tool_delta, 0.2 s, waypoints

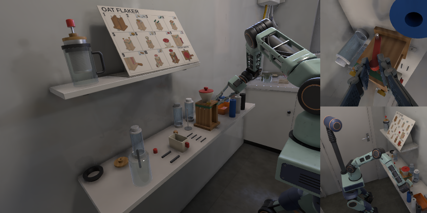R 333 344 980, -80 59 -9, 54 65 -54, 20. Base. Camera 480, -4 33 94, 99 11 0

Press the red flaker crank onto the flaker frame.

R496500503500500500490 B500500500
